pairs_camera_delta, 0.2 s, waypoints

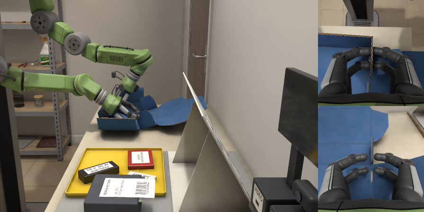R -84 54 1257, 83 53 18, 2 29 -96, 12, tips 18 -14 131, 18 14 130, -18 13 130, -18 -14 130. L -201 -2 1478, -52 82 24, -2 -29 96, 0, tips 19 8 130, 18 -6 130, -18 -7 130, -18 8 130. Base. Camera 456, 1 -96 -29

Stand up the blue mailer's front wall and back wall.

R: position x=+0 y=+3 z=+0 rotation rx=-0.2 ry=+0.1 rz=-0.3 grip=+4 thumb thumb_x=+0 thumb_y=-2 thumb_z=+0 index index_x=+0 index_y=+3 index_z=+0 middle middle_x=+0 middle_y=+2 middle_z=+0 ring ring_x=+0 ring_y=-2 ring_z=+0 | L: position x=+0 y=+0 z=+0 rotation rx=+0.2 ry=-0.2 rz=+0.2 thumb thumb_x=+0 thumb_y=-14 thumb_z=-10 index index_x=-1 index_y=+22 index_z=-18 middle middle_x=-1 middle_y=+22 middle_z=-17 ring ring_x=-1 ring_y=-23 ring_z=-18 | base forward=+0 left=+0 turn_left=+0.0
